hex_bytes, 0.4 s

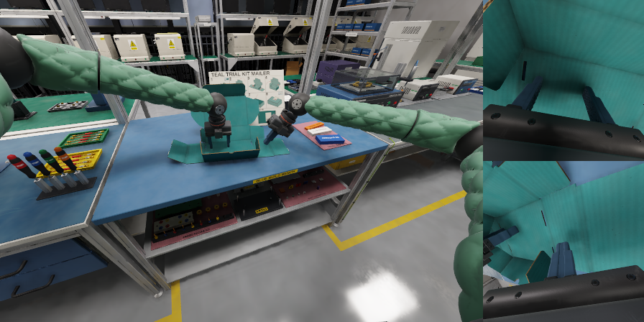R 115 412 662, -54 84 3, 84 54 12, 0. L -104 435 669, -2 98 17, 99 0 14, 70. Base. Head -8 38. Camera 451, 0 62 78, 100 0 0

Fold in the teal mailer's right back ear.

C259BF7CC96784182DFFF8057FD8098008008005D1800800800800800
